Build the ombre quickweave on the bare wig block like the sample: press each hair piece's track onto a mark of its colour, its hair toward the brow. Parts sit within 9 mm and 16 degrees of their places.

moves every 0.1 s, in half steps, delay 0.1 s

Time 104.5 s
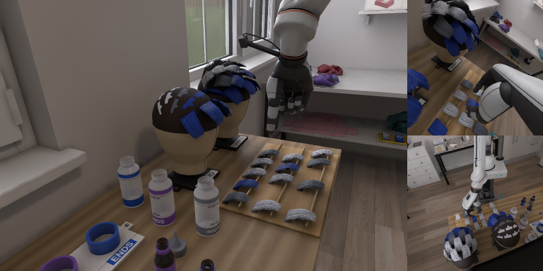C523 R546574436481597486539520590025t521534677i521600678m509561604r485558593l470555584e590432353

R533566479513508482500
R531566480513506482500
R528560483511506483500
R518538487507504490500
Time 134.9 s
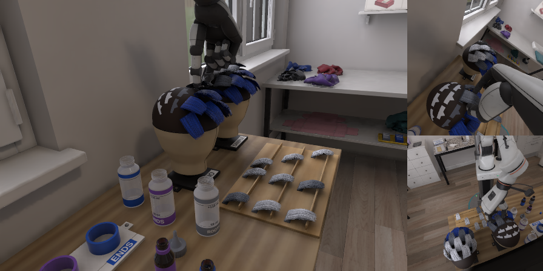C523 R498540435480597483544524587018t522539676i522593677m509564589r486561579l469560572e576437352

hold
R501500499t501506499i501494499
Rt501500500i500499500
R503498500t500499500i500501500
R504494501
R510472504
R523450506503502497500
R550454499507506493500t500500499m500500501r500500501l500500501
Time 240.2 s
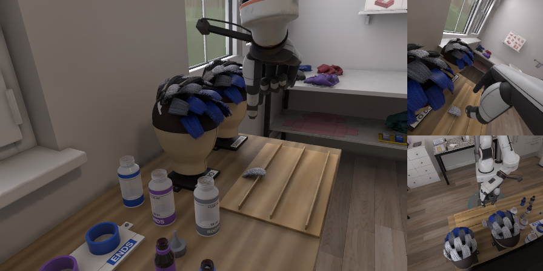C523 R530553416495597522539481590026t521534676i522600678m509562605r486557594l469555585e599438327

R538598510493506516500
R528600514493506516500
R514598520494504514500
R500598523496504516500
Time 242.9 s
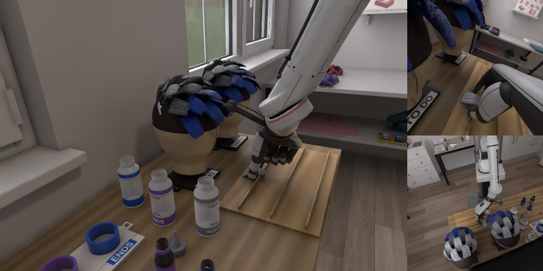C523 R534605427474595515548500587021t522536676i522595678m509562605r486557594l469555585e578455352

R501500499t500499500
Rt500505499i500495498m500500499r500500498l501501499
R503496497t501510498i501489497m500499495r500500496l501501496
R503474492501500499500t501513497i502487497r500500496
R501450479503498494500t501513497m500500495r500500496l501501496
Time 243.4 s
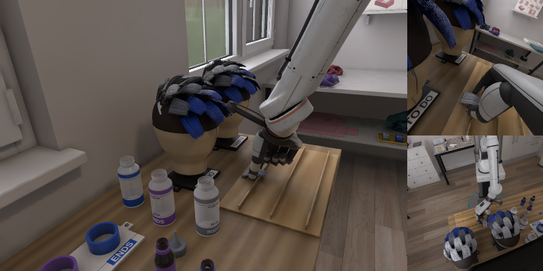C523 R534605427474595515549500587018t522537676i522592678m509562603r486557592l470556583e578455352

R496436451507496487500t501514497i501488497m500500495r500500496l501501496
R490434425511496480500m500500496r500500496
R476432414513496476500t501513497m500500496r500501496l500501497
R465434417511494475500m500500496r500501496l500501497
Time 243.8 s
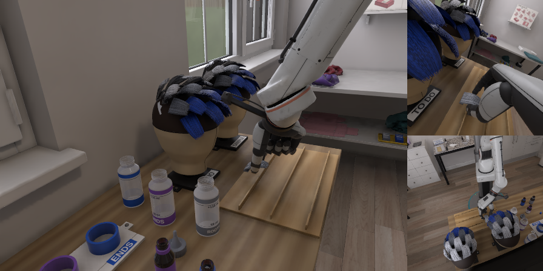C523 R534594420479596519547493588017t522538676i522592678m509562597r486557587l470557578e581448341

R452434424511494475500m500500496r500501496l500501497
R442436431511494475500m500500496r499501496l500501497
R433438436511494475500
R428440442511496475500m500502498r499502498
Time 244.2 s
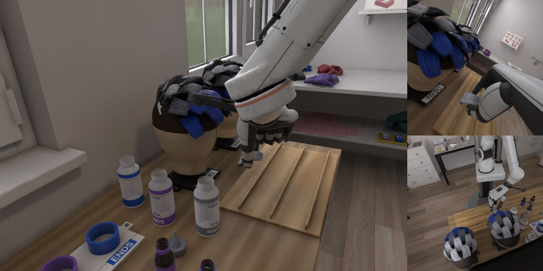C523 R525577401499595530539473588017t522538676i521592678m509562592r486558582l470559574e580446329

R421440449510496476500
R415442455510494476500
R415446463511494477500m500501499r500502499
R418450472513494479500
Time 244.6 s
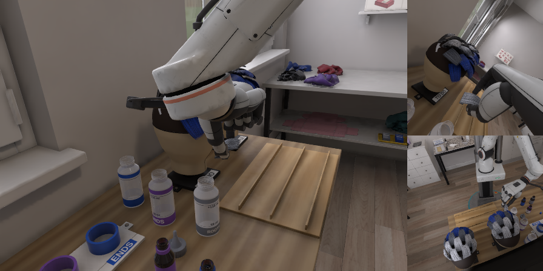C523 R508564390515591538529459586018t522538676i521592678m509564589r486560580l469559573e571450323

R421454483511494480500
R422456490511496480500
R424462497510496482500
R429468506511494483500
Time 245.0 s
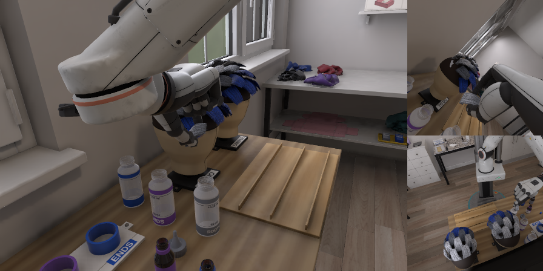C523 R493554386526585546520449584018t522538676i521592678m509564589r486561580l469559573e559459320

R434470516510494484500
R439472524510496484500
R442476538510496484500
R448484555511494483500
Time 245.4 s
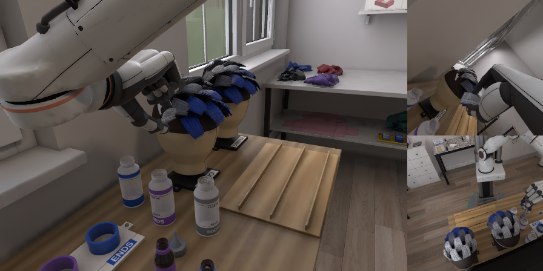C523 R478547388536577553510441580018t522538676i521592678m509564589r486561580l469559573e548471320

R460494576513494482500
R473502592513494479500
R493510589514494480500
R507512575511494486500
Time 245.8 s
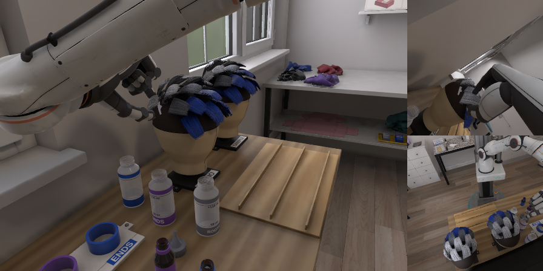C523 R467544404546566560497434575018t522538676i521592678m509564589r486561580l469559573e540486326

R511508545507494493500
R510504518
hold
hold
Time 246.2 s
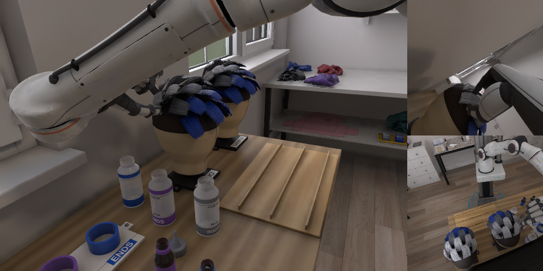C523 R468546414549559564490431571018t522539676i521592678m509564589r486561580l469559573e539490330

hold
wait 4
R504496501
hold
Rt500512497
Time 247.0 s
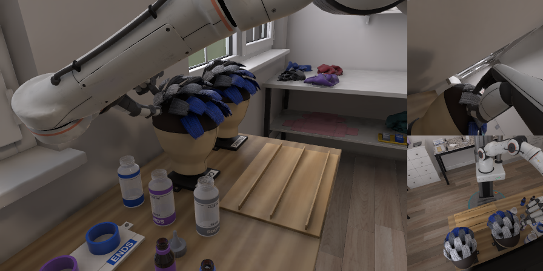C523 R469546415548559565490430571018t522539676i521592678m509564589r486561580l469559573e540489330

hold
hold
R503504506507500490500
R500510511510498482500
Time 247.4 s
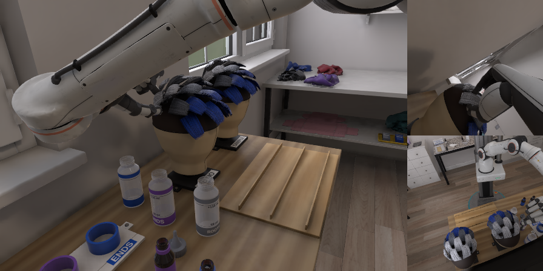C523 R469546415548559565490430571018t521539676i521592678m509564589r486561580l469559573e540489330

R501510510508500486500
R507502507504500496500
R510502504
R508500503
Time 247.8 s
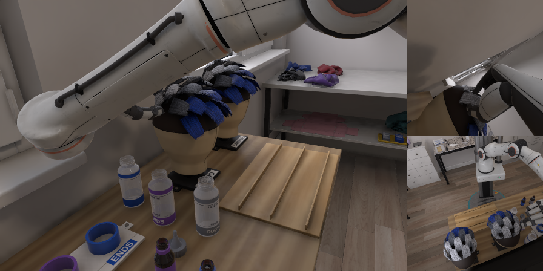C523 R469548417553550568483428567018t521539676i521592678m509564589r486561580l469559573e538494331

R507502504
R508504506
hold
hold
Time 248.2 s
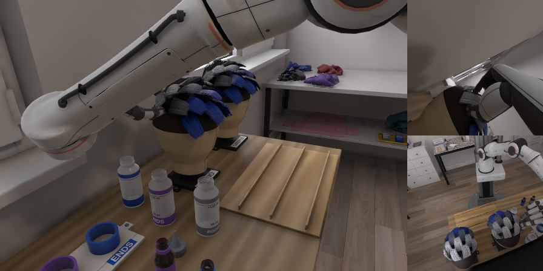C523 R469548417553551568483428567018t521539676i521592678m509564589r486561580l469559573e538493331

hold
R507502504t500506499i501494499
R506502503t500501500i500500501
R506500503t500499500i500501500
R503498500t500498500i500501500
R490488490t500498500i500501499
R482478476
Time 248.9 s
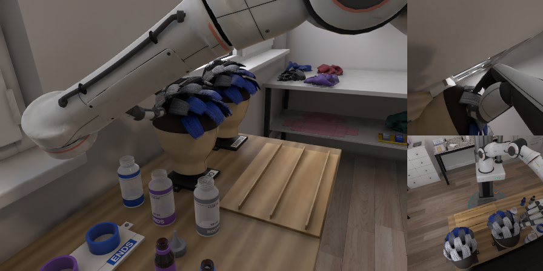C523 R469548417553551568483428567021t521536676i521594678m509564589r486561580l469559573e538493331

R494464455
R515454439t500498500i500504500m500498505r500499502l501498503
R534450441i500505500m500499508r500499505l500499505
R544454445m500499508r500498505l500499504
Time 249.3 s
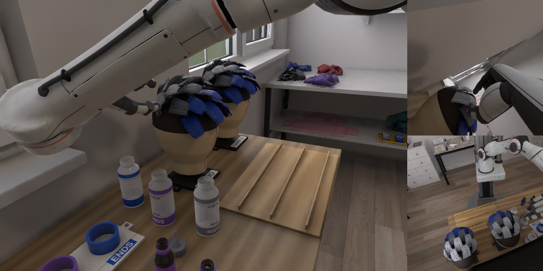C523 R469540407552550569483427567023t521535676i521596678m509563592r486560581l469558574e539489327

R549456450t501493500i500508500m500500504r500498509l501498507
R554456452t501488500i500512500m500498506r500498507l501498506
R551456458t500484500i500516500m500498506r500499507l501499505
R544460465t500488500m499500506r500500503
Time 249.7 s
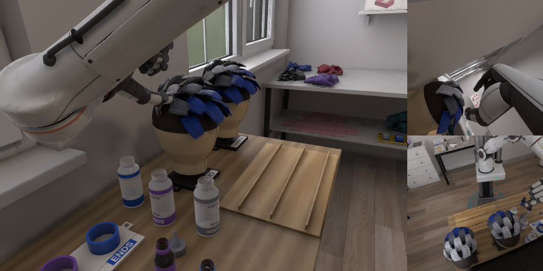C523 R478532397552550569482427566034t521528676i521606678m509562599r486558590l470556582e547473321

R524474482r500500502l500500502
R506488497m500501502
hold
hold
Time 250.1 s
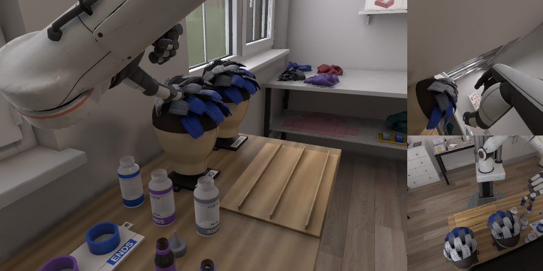C523 R483526393552551568483428567052t521516676i521617678m509562605r486558594l469555585e552467319

hold
hold
hold
hold
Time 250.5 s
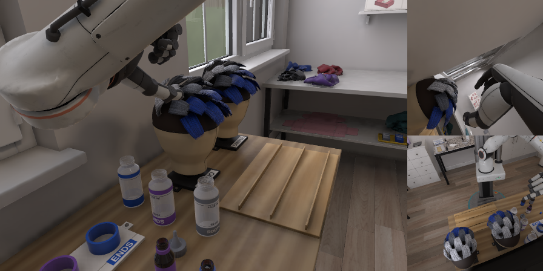C523 R483526393553550568483428567052t521516676i521617678m509562605r486558594l469555585e551468319

hold
hold
hold
hold
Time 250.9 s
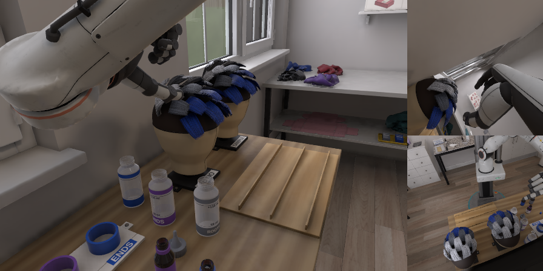C523 R483526393553550568483428567052t521516676i521617678m509562605r486558594l469555585e551468319

done
